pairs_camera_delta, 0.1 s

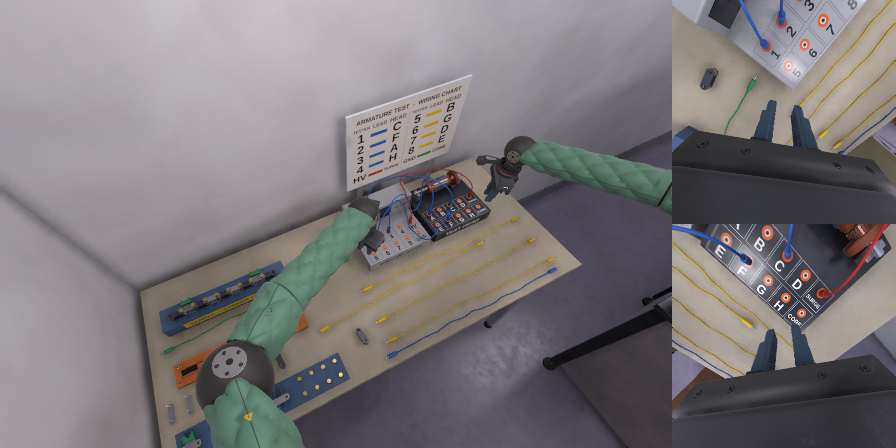R 530 -100 1149, -7 55 83, 15 -82 56, 22. L 94 76 1049, 11 49 86, 78 50 -38, 22. Base. Camera 1867, -4 -57 -82

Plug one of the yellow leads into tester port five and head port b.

R: position x=+17 y=+6 z=+4 rotation rx=-1.3 ry=+4.7 rz=-8.1 | L: position x=+5 y=+10 z=-2 rotation rx=-5.7 ry=-0.9 rz=+8.1 | base forward=+0 left=+0 turn_left=+0.0
